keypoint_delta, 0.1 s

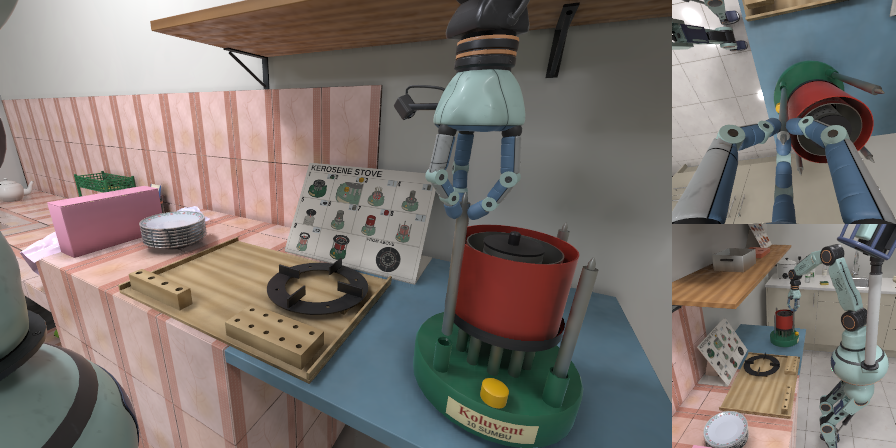R 158 100 374, 1 100 1, 93 -1 36, 8, tips 0 -12 146, 10 6 145, -11 6 146. Base. Camera 406, 0 32 95, 100 -1 0

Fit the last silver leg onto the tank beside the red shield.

R500504500508500503492500497t500512494i490494494m512490492 B500500500
